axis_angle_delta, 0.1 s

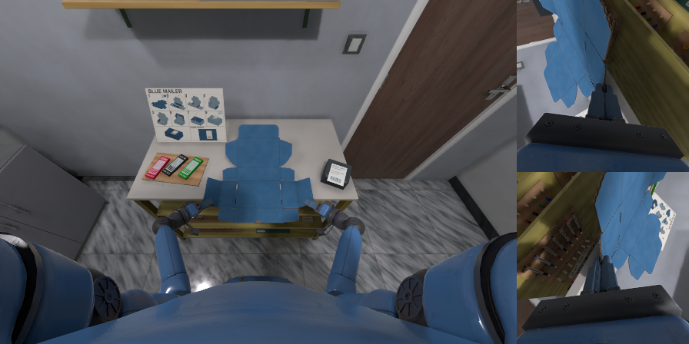R 488 -233 825, 67 60 -43, 0 58 81, 6. L 489 231 825, 67 -61 -43, 0 58 -81, 6. Base. Head 0 55. Camera 100 0 1629, 57 0 -82, 0 -100 0

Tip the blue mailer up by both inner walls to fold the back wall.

right position: 0.5 0.6 0.3; rotation: -1.00 0.05 0.00 9.5; gripper: 0.0
left position: 0.5 -0.6 0.3; rotation: 1.00 0.00 0.00 9.5; gripper: 0.0
head: 0.1 0.0
